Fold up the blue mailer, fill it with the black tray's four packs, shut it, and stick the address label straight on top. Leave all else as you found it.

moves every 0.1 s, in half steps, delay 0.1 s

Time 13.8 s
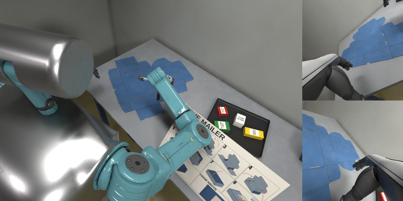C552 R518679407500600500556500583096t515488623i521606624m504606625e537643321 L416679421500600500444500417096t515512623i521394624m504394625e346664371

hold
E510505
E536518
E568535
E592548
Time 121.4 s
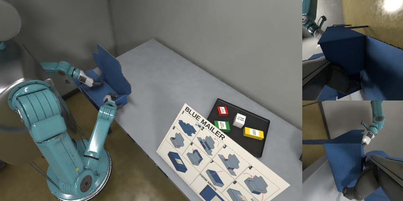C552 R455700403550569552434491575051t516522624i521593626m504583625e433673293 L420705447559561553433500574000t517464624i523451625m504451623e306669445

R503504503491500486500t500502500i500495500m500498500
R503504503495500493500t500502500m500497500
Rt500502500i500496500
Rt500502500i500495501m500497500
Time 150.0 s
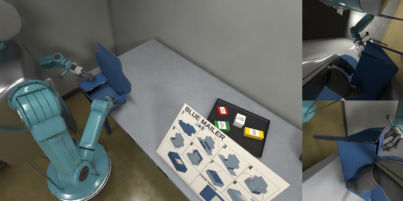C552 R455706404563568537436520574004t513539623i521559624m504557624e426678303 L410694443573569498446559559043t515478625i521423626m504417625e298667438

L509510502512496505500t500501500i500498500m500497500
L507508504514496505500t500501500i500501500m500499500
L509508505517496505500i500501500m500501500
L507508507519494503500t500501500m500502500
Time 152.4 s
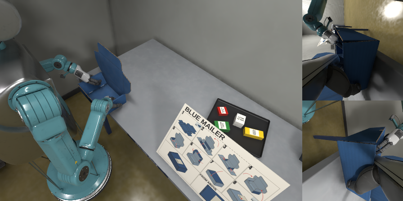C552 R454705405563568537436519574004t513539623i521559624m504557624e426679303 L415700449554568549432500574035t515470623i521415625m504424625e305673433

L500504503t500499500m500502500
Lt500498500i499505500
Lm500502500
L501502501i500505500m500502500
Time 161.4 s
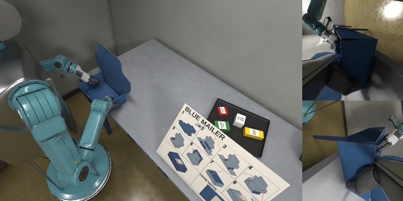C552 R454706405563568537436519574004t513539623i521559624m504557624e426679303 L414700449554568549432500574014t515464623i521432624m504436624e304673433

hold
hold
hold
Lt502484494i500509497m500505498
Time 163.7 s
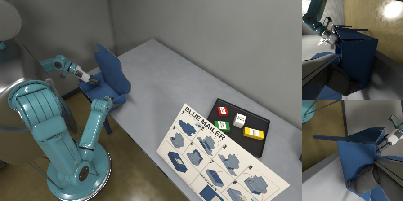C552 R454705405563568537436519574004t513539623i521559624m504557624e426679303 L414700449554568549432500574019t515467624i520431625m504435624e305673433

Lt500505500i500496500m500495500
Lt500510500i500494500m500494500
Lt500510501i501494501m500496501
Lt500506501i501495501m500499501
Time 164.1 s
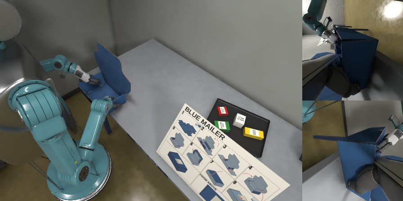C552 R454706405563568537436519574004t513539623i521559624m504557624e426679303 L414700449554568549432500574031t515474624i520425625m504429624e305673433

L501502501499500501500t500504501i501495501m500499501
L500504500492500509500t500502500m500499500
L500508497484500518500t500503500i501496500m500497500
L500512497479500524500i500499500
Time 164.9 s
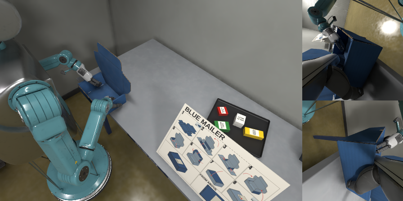C552 R454706405563568537436519574004t513539623i521559624m504557624e426679303 L414703447537587534432500574046t515482625i521418626m504422625e313675439

L500504500m500501500
L500502500499500501500
Lt500498500i500499500m501500500
Lt500495500
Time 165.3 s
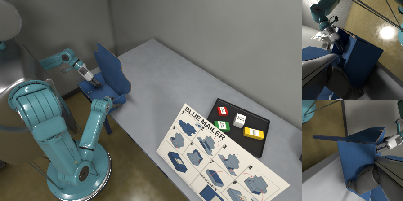C552 R454705405563568537436519574004t513539623i521559624m504557624e426679303 L414704447532590530432500574047t515482625i521418626m504422626e316675441

hold
Lt500496500m500501500
Lt500496500i500499500
Lt500496500
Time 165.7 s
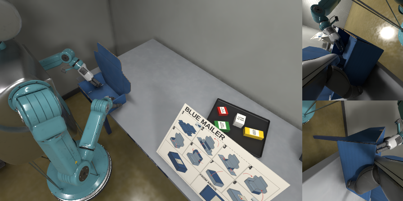C552 R454706405563568537436519574004t513539623i521559624m504557624e426679303 L414704447532590529432500574043t515477625i521417626m505421626e316675441

Lt500496500
Lt500496500
Lt500496500i500499500
Lt500496500
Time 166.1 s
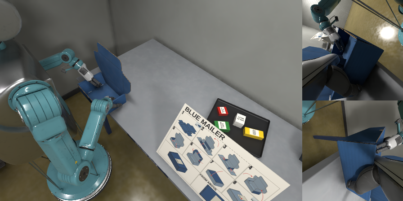C552 R454705405563568537436519574004t513539623i521559624m504557624e426679303 L414704447532590529432500574038t515472625i521416626m504421626e316675441

Lt500496500
Lt500491497i500506499m500504499
L501502501t502480493i499515499m500509498
Lt503469486i499522496m500513496
Li500517497
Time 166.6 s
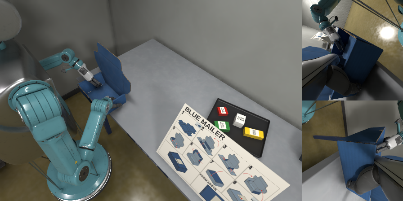C552 R454706405563568537436519574004t513539623i521559624m504557624e426679303 L413704447532590530432500574030t515468624i521421625m504424625e316675441

Lt503471487i500514497m500510498
Lm500508499
hold
hold
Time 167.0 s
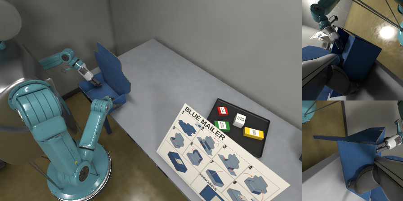C552 R454706405563568537436519574004t513539623i521559624m504557624e426679303 L413705448532590530432500573019t515464623i521429624m504431624e316675441

Li500510498
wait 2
Lt503477490i500508498m500505498
Lt501491497i500503499m500502499
Lt500501500i500499500m500499500
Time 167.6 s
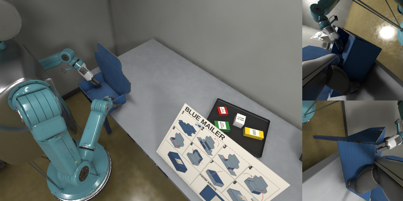C552 R454706405563568537436519574004t513539623i521559624m504557624e426679303 L413705448532590530432499573018t515464623i521430625m504431624e316675441

Lt500501500
Lt500500499i500497500m500497500
Lt500498499m500498500
hold
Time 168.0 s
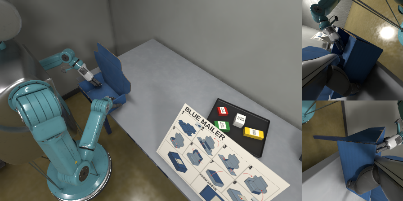C552 R454706405563568537436519574004t513539623i521559624m504557624e426679303 L413704447532590530432500574026t515469624i521427625m504429624e316675441

L499500501t500496499
L497500503t500502501i500498501m500500502
Lt500503501m500502502
Lt501493498i500506500m500502500
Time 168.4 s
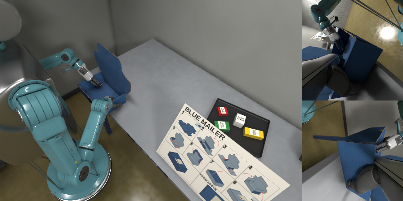C552 R454705405563568537436519574004t513539623i521559624m504558624e426679303 L413704447532590529432500574028t515470624i521425625m504428625e316675441

L500502503t502479493i500515497m500506498
Lt503469487i499521494m500509496
Lt503473488
Lt503473488i499518495m501509497
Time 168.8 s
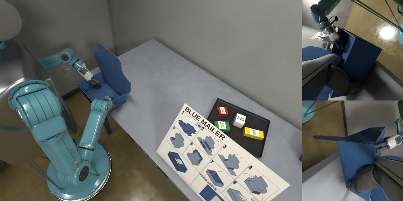C552 R454706405563568537436519574004t513539623i521559624m504557624e426679303 L413704448532590530432500574018t515464623i521431624m504432624e316675441

hold
hold
Lt503475489
Lt504474488i500513496m500506499
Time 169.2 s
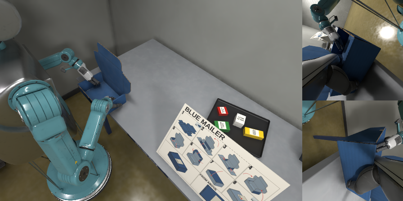C552 R454706405563568537436519574004t513539623i521559624m504557624e426679303 L412705449532590530432499574009t515461622i520436623m505436623e315675441

hold
hold
hold
Lt504474488i500510497m500505499
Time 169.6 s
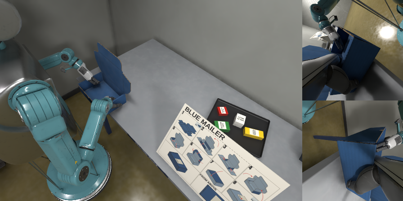C552 R454706405563568537436519574004t513539623i521559624m504557624e426679303 L412705449532590530432499573004t515459622i520440623m505439623e315675441

hold
Lt502485494i500505498m500502499
Lt500499499i500500499m500500499
Lt500501499i500499499m500499499
Lt500501499i500498500m500498500
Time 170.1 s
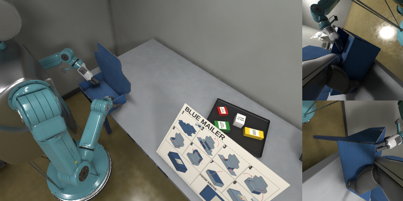C552 R454706405563568537436519574004t513539623i521559624m504557624e426679303 L412704448532590530432500574007t515462623i521440623m505440623e315675441

Lt500499499i500497500m500497500
Lt501499499i500497500m500496500
Li500499500m500498500
Li500501500m500500501
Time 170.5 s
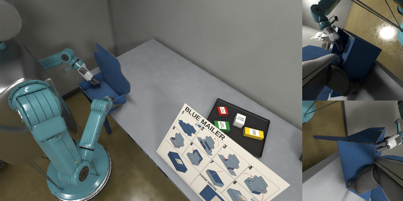C552 R454706405563568537436519574004t513539623i521559624m504557624e426679303 L413704448532590530432500574014t515466623i521437622m505436623e315675441

L501500501t500497499i500503500m500501500
L499500504t500496499
L497500506t500504502i500496503m500500502
Lt500505502i500497503m500500502
Lm500501502
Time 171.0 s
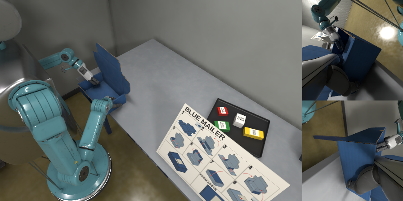C552 R454706405563568537436519574004t513539623i521559624m504557624e426679303 L412704448532590529432500574012t515465623i521439623m505436623e315674442

Li500503500m500504500
Li500505500m500504500
Lt500501500i500505500m500505500
Li500505500m500504500
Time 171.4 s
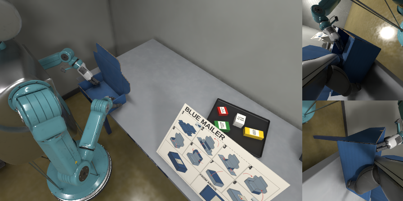C552 R454706405563568537436519574004t513539623i521559624m504557624e426679303 L412704448532590530432500574016t515470624i521439625m505439625e315674442

Lt500499500i500501500m499500500
Lt501491498i500505498m500501499
Lt502480494i500511495m500505497
Lt503471488i499518492m500509496
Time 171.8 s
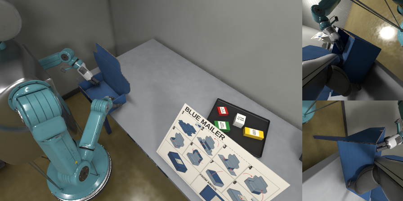C552 R454706405563568537436519574004t513539623i521559624m504557624e426679303 L412704448532590529432500574012t515468624i521441625m504441625e315674442

Lt503474487i499519491m500509495
Li499520491m501510496
Lt503475488m501510496
hold
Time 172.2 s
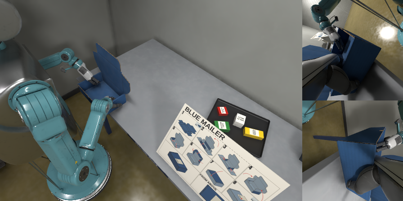C552 R454706405563568537435519574004t513539623i521559624m504558624e426679303 L412704448532590529432500574003t516461622i522443624m504443624e315674442

hold
hold
L501500501511500488500t505477490i504517493m500508496
L501500501521500476500t504482493i504514494m500507497
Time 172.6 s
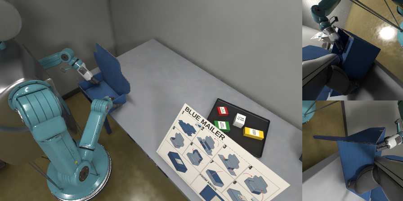C552 R454706405563568537436519574004t513539623i521559624m504557624e426679303 L412704448533590530433500574003t514462622i517444624m504443624e315674442

L501498499525500472500t503485495i502512496m500505498
L503498500527500473500t500488496i498510497
L503502500524500476500t500489496i498508497m500504498
L503506500517500481500t500490496
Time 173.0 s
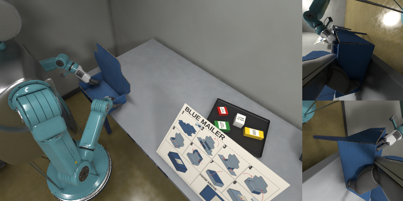C552 R454705405563568537436519574004t513539623i521559624m504557624e426679303 L413704448549575545433500574004t516463623i521444625m504443625e307673435

L503510500509500490500t500491497i500507497m501503498
L503514500t499491497i500506498m501502499
L503520500t498491497
L503524500i500505498
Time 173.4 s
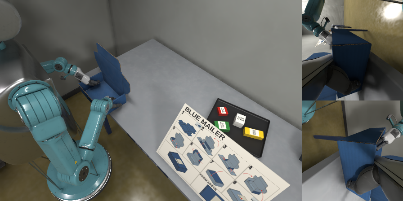C552 R454705405563568536436520574004t513539623i521559624m504557624e426679303 L414704449553569549433500574005t517464623i521444625m504443624e304673433

L503524500503500497500t500491497
hold
Lt501491497
hold
hold
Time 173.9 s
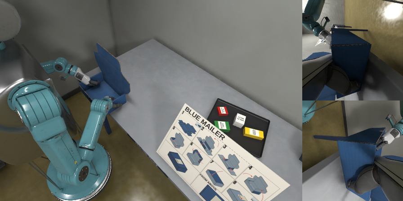C552 R454705405563568536436520574004t513539623i521559624m504557624e426679303 L414705448553570548432500573005t516465623i521445624m505443624e304673433

E492497
E470489
E437478
E404466
E382458
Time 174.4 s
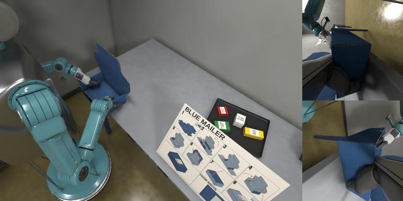C552 R454705405563568536436520574004t513539623i521559624m504557624e426679303 L414705448553570548432500573005t516465623i521445624m505444624e304673433

E374455
E382458
E406467
E441479
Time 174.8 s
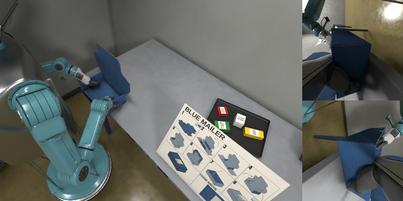C552 R454705405563568536436520574004t513539623i521559624m504557624e426679303 L414705448553570548432500573005t516465623i521445624m505444624e304673433

hold
hold
hold
hold
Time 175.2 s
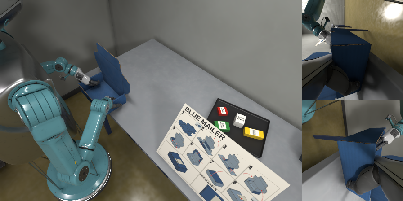C552 R454705405563568536436520574004t513539623i521559624m504557624e426679303 L414705448553570548432500573005t516465623i521445624m505444624e304673433

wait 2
E502501
E516504
E544511
E578520
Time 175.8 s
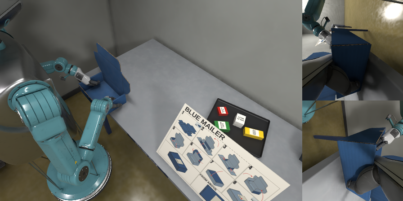C552 R454705405563568536436520574004t513539623i521559624m504557624e426679303 L414705448553570548432500573005t516465623i521445624m505444624e304673433

E606527
E621530
E617529
E597524
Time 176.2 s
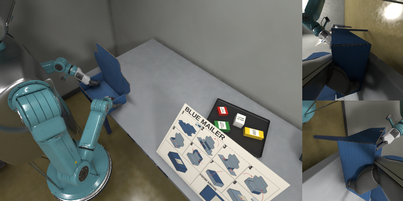C552 R454705405563568536436520574004t513539623i521559624m504557624e426679303 L414705448553570548432500573005t516465623i521445624m505444624e304673433

E563516
hold
hold
hold
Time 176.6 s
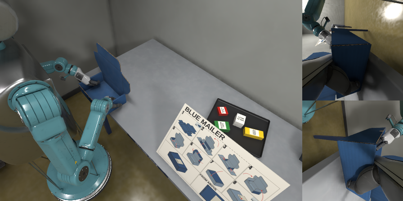C552 R454705405563568536436520574004t513539623i521559624m504557624e426679303 L414705448553570548432500573005t516465623i521445624m505444624e304673433

hold
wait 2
R502508497 L502508501e497500488
R504498498 L504494501t501485495i499508497m500503498
R516490502502502494500t505522491m500495498 L521486509504504495500t502481493i499512495m500505498
